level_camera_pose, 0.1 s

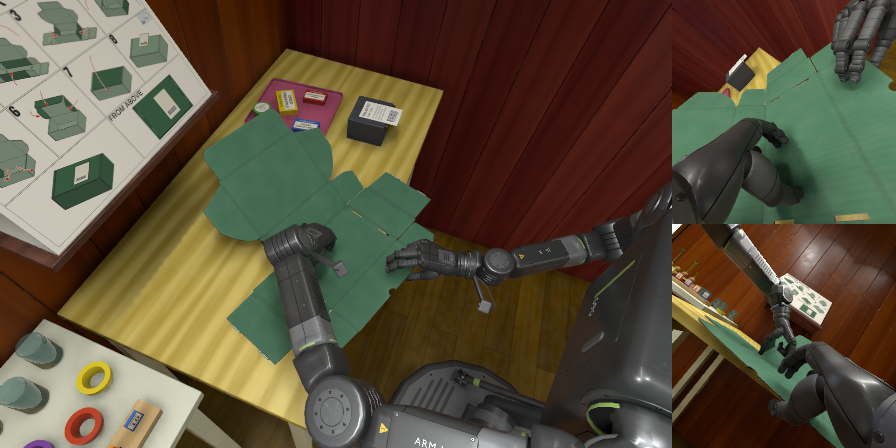R 177 842 469, -76 64 9, -64 -77 7, 40, tips 15 19 125, 23 74 125, 6 74 125, -10 40 66, -21 39 60. L -8 834 497, -2 100 3, -45 2 -89, 66, tips 15 -5 124, 24 -87 126, 7 -87 125, -10 -40 66, -21 -39 60. Base. Camera 852, 3 81 58, 100 -4 0
R544710367424564509436423507040t500500500i500500500m500500500r500500500l500500500 L498709374498600503455502411066t500500500i500500500m500500500r500500500l500500500 B500500500

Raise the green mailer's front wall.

R544707368425565511435424509040r500500499 L498712374497600503455502410066t500499500i500499499r500500499
